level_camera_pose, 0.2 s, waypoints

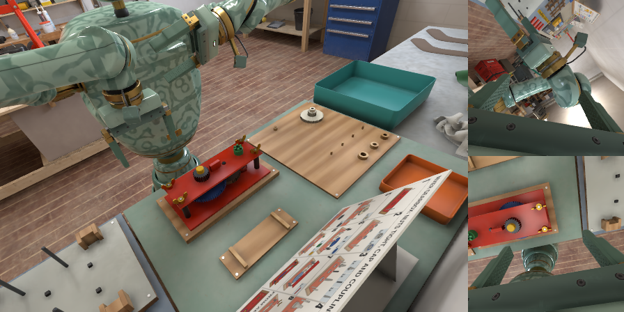R -234 326 421, -1 100 1, -77 0 -63, 110. L -160 165 486, -82 25 -52, 17 -76 -63, 110. Base. Camera 585, -8 66 74, 99 12 0
R442582355499600501423500437110 L460541371418525448517424437110 B500500500

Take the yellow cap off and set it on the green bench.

L462552381419546464483423438110
